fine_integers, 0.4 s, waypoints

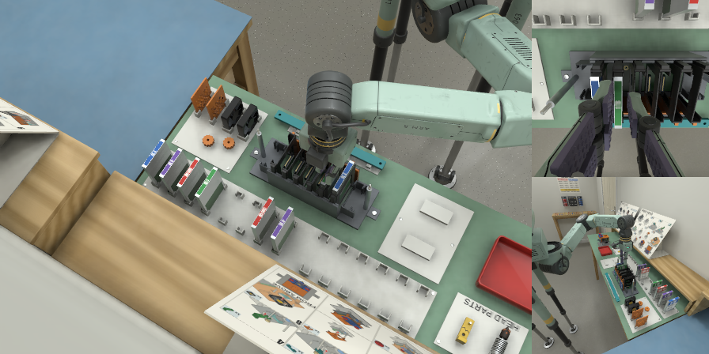R 614 -109 143, 0 0 -100, -15 -99 0, 14. Base. Camera 1029 35 1146, -33 -22 -92, -39 92 -9
61438,-10878,14286,31320,-2328,37,1435,0,0,0

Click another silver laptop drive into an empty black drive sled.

72804,-15373,13509,31324,-2327,41,2401,-4,3,1
